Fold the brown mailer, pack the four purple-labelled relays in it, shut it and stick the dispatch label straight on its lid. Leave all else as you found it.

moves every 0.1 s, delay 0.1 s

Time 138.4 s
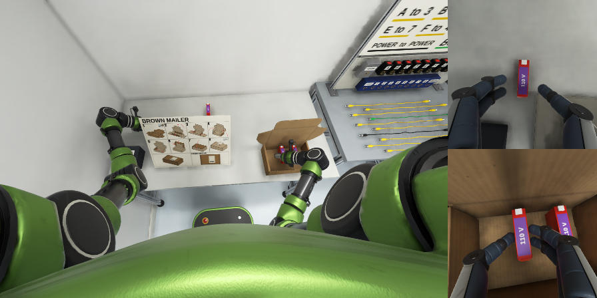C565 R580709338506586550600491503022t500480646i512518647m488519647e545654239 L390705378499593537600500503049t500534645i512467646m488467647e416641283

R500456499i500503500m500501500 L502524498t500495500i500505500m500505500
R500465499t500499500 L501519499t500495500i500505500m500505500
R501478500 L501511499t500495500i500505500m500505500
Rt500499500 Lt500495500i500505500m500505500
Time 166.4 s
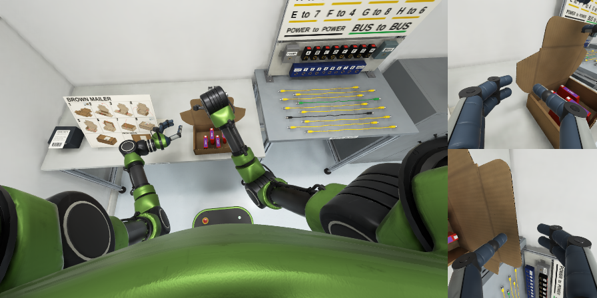C565 R488650383493548587496412548050t500466645i512533647m488533646e533648279 L438680365545522586589500454034t500526645i512475646m488475647e437654249

R501527505
R501516501497500500500
R501508499
hold
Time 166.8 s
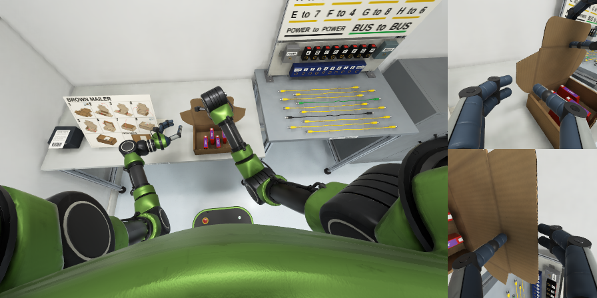C565 R488660386494554584495416554050t500466645i512533647m488533646e533647281 L438680365545522587589500454034t500526645i512475646m488475647e437654249

R501500499
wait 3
R501499498501500501500t500504500i500495500m500496500
R501499496t500505500i500494500
R501500495502500500500t500505500m500495500
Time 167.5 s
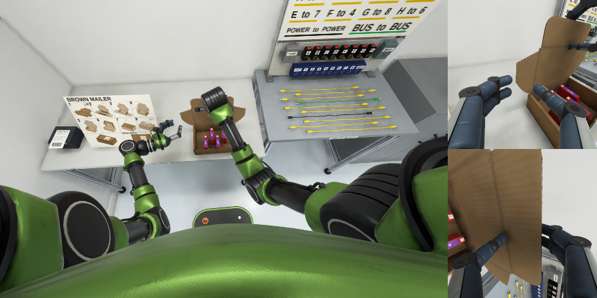C565 R488661387494554584496416554050t500466645i512532647m488533646e533647281 L438680365545522587589500454034t500526645i512475646m488475647e437654249

R501499494502500500500t500505500i500494500m500495500
R501500494502500500500t500505500i500494500m500495500
R501500494502500500500t500505500i500494500m500496500
R501500495502500500500t500505500i500494500m500496500
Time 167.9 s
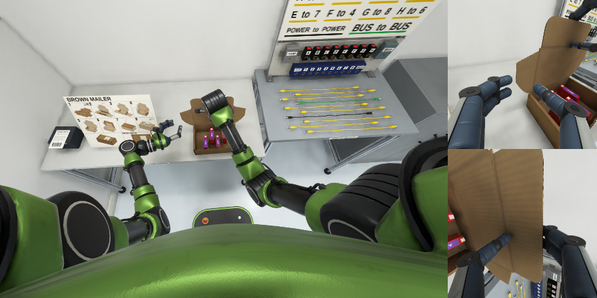C565 R488661385493553585496415552037t500472645i512525647m488527646e533648279 L438680365545522586589500454034t500526645i512475646m488475647e437654249

R501500495502500500500t500505500i500494500m500496500
R501499495502500501500t500505500i500499499m500496500
R501500494502500501500t500499500m500496500
R502500494502500500500t500499500m500496500
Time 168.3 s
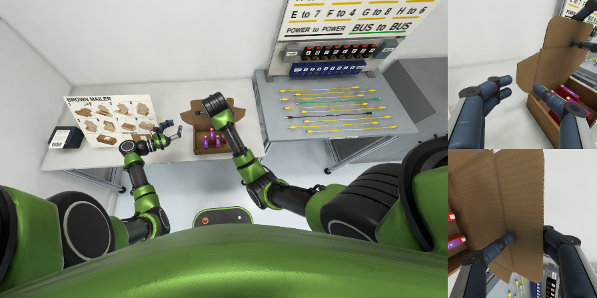C565 R488661384493551586496414551027t500478646i512521647m488523646e534649277 L438680365545522586589500454034t500526645i512475646m488475647e437654249

R502500494502500500500m500496500
R501500494502500500500t500501500m500501500
R501500495502500500500t500512496i500492498m500493498
R501500495502500500500t500522491i500484495m500485494
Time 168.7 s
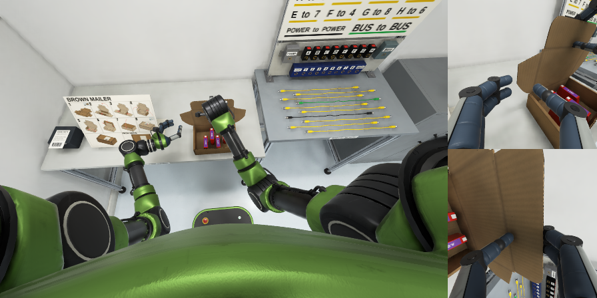C565 R488661382493549587496413549027t500477646i512521646m488520647e535650275 L438680365545522586589500454034t500526645i512475646m488475647e437654249

R502500493504500500500t500527487i500479492m500479492
R502504485511500501500t500519491
R503507477520500502500t500515493i500483493m500483493
R504509470527500503500t500513495i500483493m500483493
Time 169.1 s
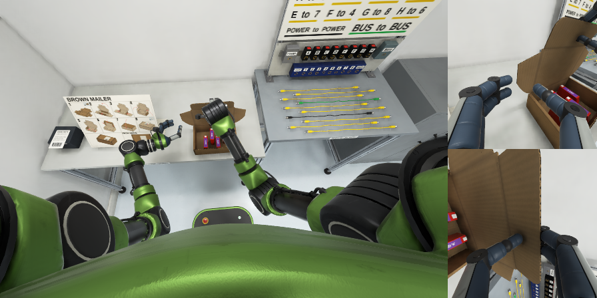C565 R488661380493545589496411545004t500492640i512513644m488512644e537651271 L438680365545522587589500454034t500526645i512475646m488475647e437654250

R504511466529500503500i500483493
R504516467526500502500i500483493m500483493
R503520471521500502500t500513495i500483493m500483493
R503527480517499501500
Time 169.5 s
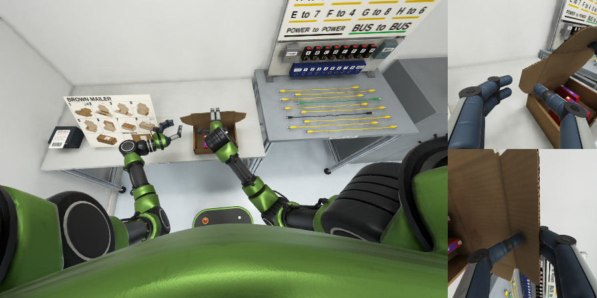C565 R489664370493517598499401517002t500493640i512511644m488511644e548655254 L438680365545522587589500454034t500526645i512475646m488475647e437654250

R502533489515499501500i500482492m500482492
R501535501518500501500t500510496i500479491m500479491
R501535509521500502500t500506498i500478490m500479490
R500530513520500502500i500478489
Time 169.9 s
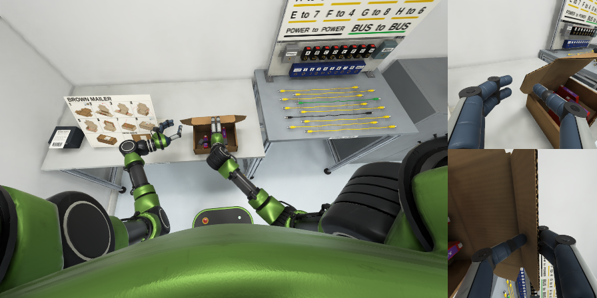C565 R489671366493496600500400496000t500499639i512512645m488512645e553655249 L438680366545522587589500454034t500526645i512475646m488475647e437654251

R500523512517499501500t500509496m500479489
R500515507510499501500t500511494m500479490
Rt500513493
Rt500517489i500482492m500482492
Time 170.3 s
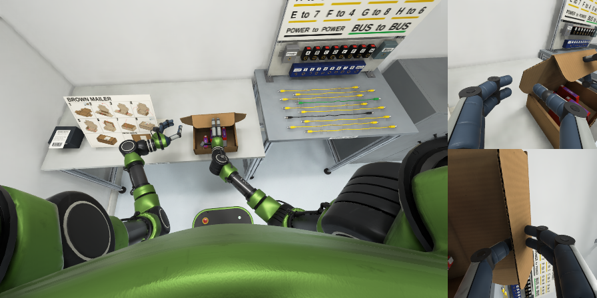C565 R489677370493474596502404474001t500494642i512511645m488511645e551655251 L438680366545522587589500454034t500526645i512475646m488475647e437654250

R501508500
hold
hold
R500500500500500500500
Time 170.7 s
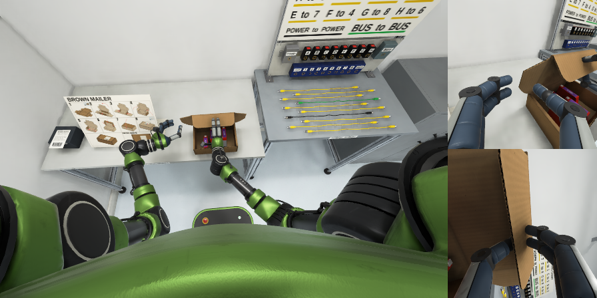C565 R489677370493472596503404472001t500495642i512512645m488512645e551655251 L438680366545522587589500454034t500526645i512475646m488475647e437654251

hold
R500501500
hold
hold
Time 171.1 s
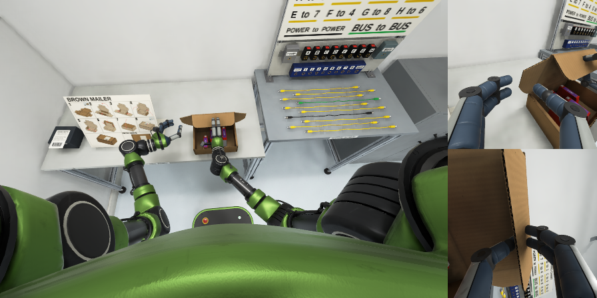C565 R489676370493471595503404471000t500495641i512512645m488512645e551655251 L438680366545522587589500454034t500526645i512475646m488475647e437654250

hold
R500500499500500500500
hold
hold
hold
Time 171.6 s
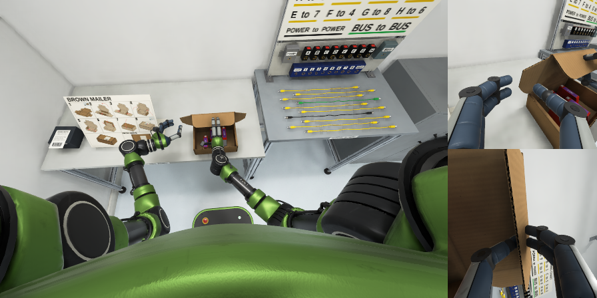C565 R489676370493470595503404471000t500496641i512511645m488512645e551655251 L438680366545522587589500454034t500526645i512475646m488475647e437654250

Rt500514492
Rt500510495i500487495m500487495
Rt500503499i500496499m500496499
Rt500499500i500501500m500501500
Rt500498500i500502500m500502500
Rt500497500i500503500m500503500
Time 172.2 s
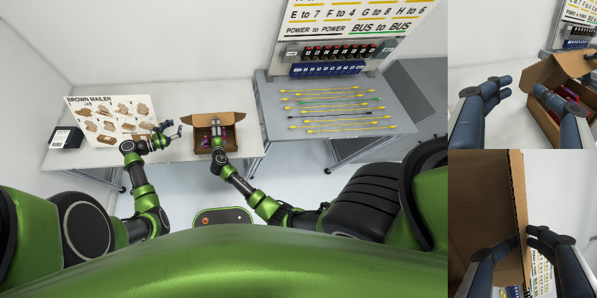C565 R489676370493471595503404471003t500495641i512514646m488514646e551655250 L438680366545522587589500454034t500526645i512475646m488475647e437654250

Rt500494500i500503499m500503499
Rt500482503i500512500m500512500
Rt500479503i500516499m500516499
Rt500481503i500516499m500516499
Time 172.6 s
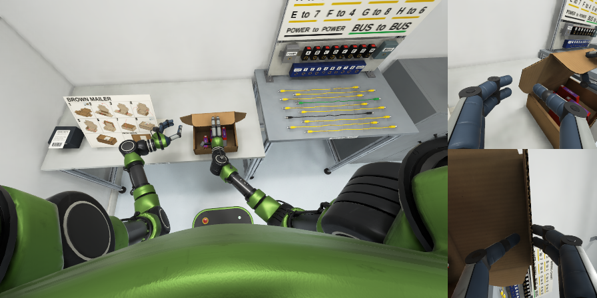C565 R489676369493471595503404471023t500484643i512524647m488524647e551655250 L438680365545522587589500454034t500526645i512475646m488475647e437654250

Rt500489502i500512499m500512499
Rt500494501
R501499499
Ri500499500m500500501
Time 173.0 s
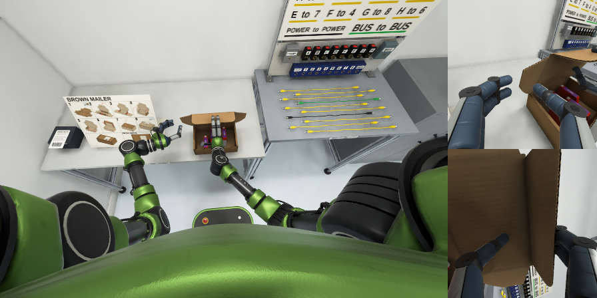C565 R489677369493471595503404471053t500469645i512539646m488539646e551655250 L438680365545522586589500454034t500526645i512475646m488475647e437654250

Ri500497500m500498500
Ri500496500m500495500
Ri500495500m500493500
Ri500494501m500493501
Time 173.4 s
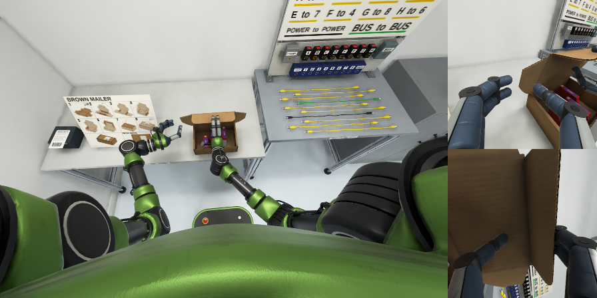C565 R489676369493471595503404471053t500468645i512538646m488538646e551655250 L438680365545522587589500454034t500526645i512475646m488475647e437654250

Ri500494501m500493501
Ri500494500m500494500
Ri500494500m500494500
hold
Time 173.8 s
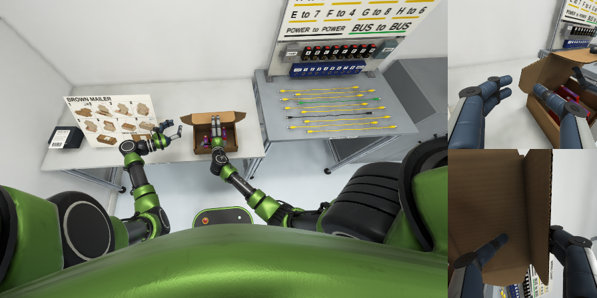C565 R489676369493471595503404471048t500468645i512533647m488533647e551655250 L438680365545522587589500454034t500526645i512475646m488475647e437654250

Rm500495499
hold
hold
R501500497499500500500m500497499
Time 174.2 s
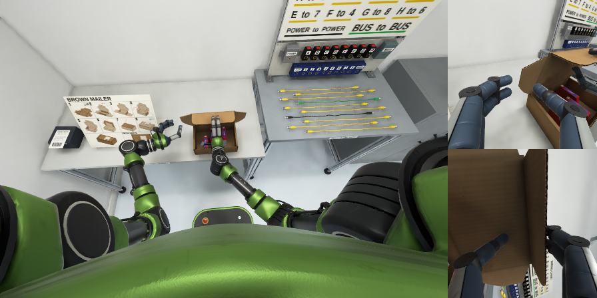C565 R489676369493471595503404471046t500468645i512531647m488531647e551655250 L438680365545522587589500454034t500526645i512475646m488475647e437654250

R503499487497500499500m500498499
R508500474496501499500i500498499
R521503459493504500500
R536508452489508502500m500499500
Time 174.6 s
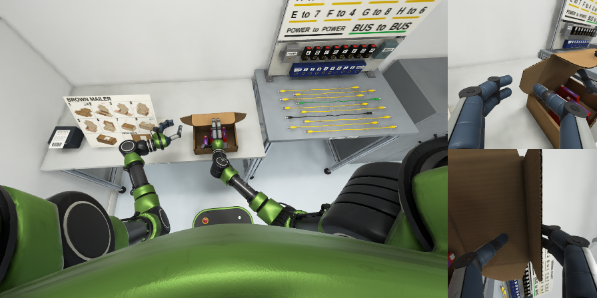C565 R490677364493475596502403475045t500468645i512530647m488530646e554655248 L438680365545522586589500454034t500526645i512475646m488475647e437654250

R550517459482513504500m500500501
R558527472475516506500i500501500m500501500
R560536482470518508500m500501500
R559542486466518511500m500501500
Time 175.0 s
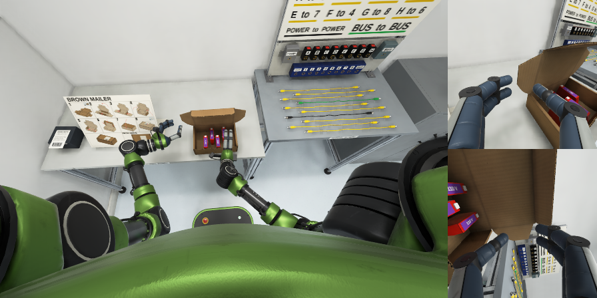C565 R506684352508497600504400496045t500468645i512530646m488530647e564653238 L438680366545522587589500454034t500526645i512475646m488475647e437654250

R553548486463516516500
R545549487461513522500
R533546488463510528500
R522537492466506534500
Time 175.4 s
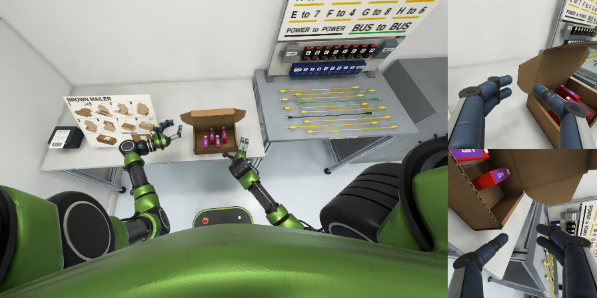C565 R525701347521541589526410536046t500468645i512530646m488531647e564652232 L438680365545522586589500454034t500526645i512475646m488475647e437654250

R510522496471503540500
R502505502478500544500
R498486511487497547500
R498471521495496549500
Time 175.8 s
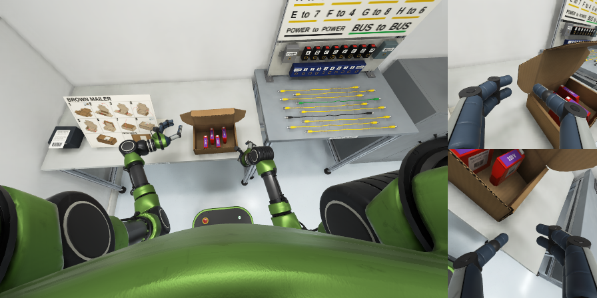C565 R528709345496572569561447559046t500468645i512530646m488531647e556653232 L438680365545522586589500454034t500526645i512475646m488475647e437654250

R503458533504496548500
R509451542510497546500
R517447548515498542500
R521448547517499537500
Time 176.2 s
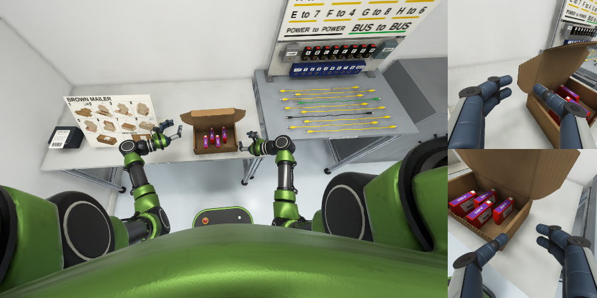C565 R528696357456556571578484561046t500468645i512530646m488531647e551655241 L438680365545522586589500454034t500526645i512475646m488475647e437654250

R521455540517500529500
R517466529514501521500
R511480516
hold
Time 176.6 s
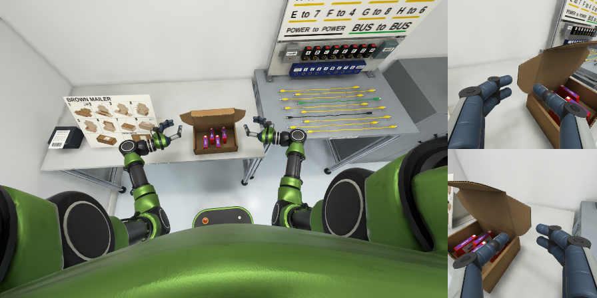C565 R534681370443525578580499560046t500468645i512530646m488531647e553655254 L438680365545522586589500454034t500526645i512475646m488475647e437654249

hold
hold
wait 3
R499500499
hold
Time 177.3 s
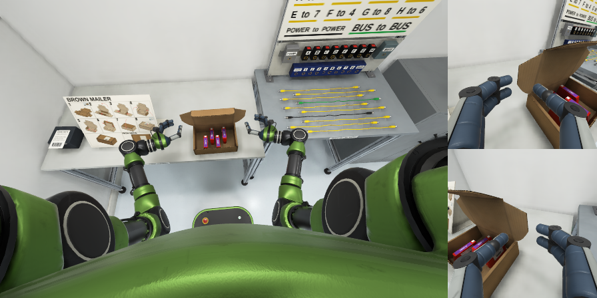C565 R535679371442523579581500559046t500468645i512530646m488531647e554655256 L438680365545522586589500454034t500526645i512475646m488475647e437654250

R499500499
hold
hold
R497501504501498501500 L502501503500502500500t500503500i500497500m500497500
R494502509501495501500t500507499i500495499m500494499 L505502508500505500500
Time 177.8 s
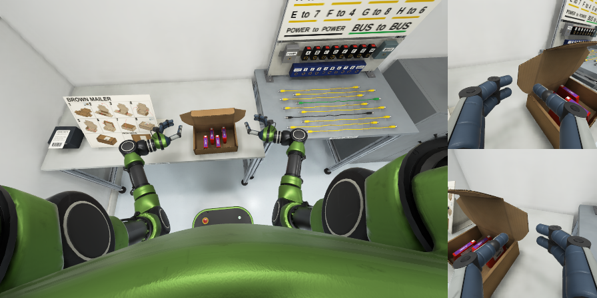C565 R535680371443523579581500559046t500468645i512530646m488531647e554655256 L438680365545522586589500454034t500526645i512475646m488475647e437654250

R489505518501492501500t500503500i500498500m500497500 L508505516501508499500
R486507523501490501500t500509498i500493499m500492499 L511506522501510499500
R482507526501490501500t500499501i500500501m500500501 L513507526501510499500i500499500
R481506525500491500500 L514506525501509500500
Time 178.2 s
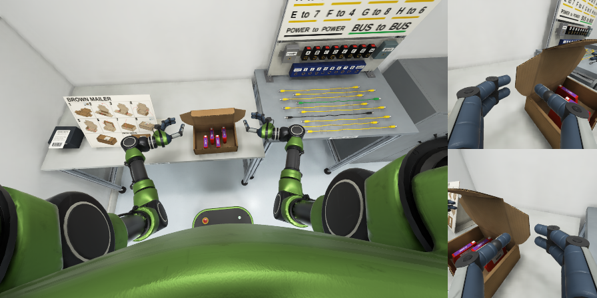C565 R532681376436521574576500565038t500473645i512527646m488527646e556654265 L440681370551521583585500447039t500529645i512473646m488473647e434653257

R482505520500493500500 L513505520500507500500
R486503515500495500500m500502500 L511503515500505500500
R491501508500497500500
R496500503 L503500503
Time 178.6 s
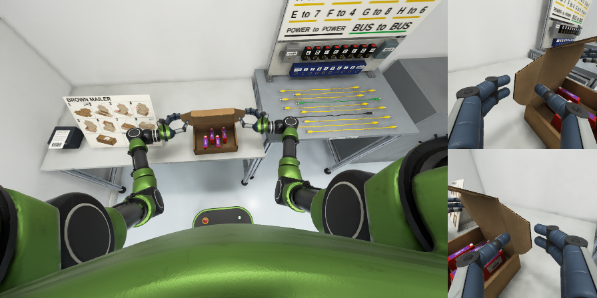C565 R525683383430520568570500572039t500471646i512528647m488527647e558651276 L445684377559521578580500440040t500529645i512472646m488472647e430650266

hold
hold
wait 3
L499499499
L499498499
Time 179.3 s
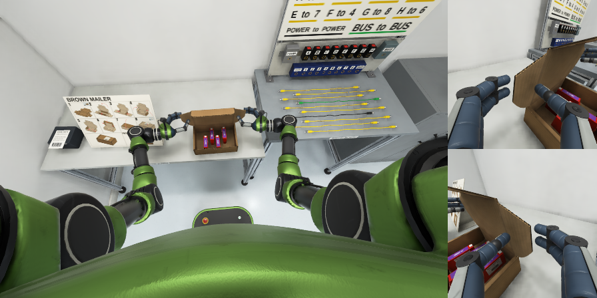C565 R524684384429521567569500573040t500471646i512528647m488528647e558650278 L446684378560521577579500439040t500529645i512472646m488472647e430650268

hold
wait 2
Rt500505500i500496500m500495500 Lt500496500i500504500m500504500
Ri500495500 Lt500495500i500505500m500505500
Rt500505500i500495500m500495500 Lt500495500m500505500
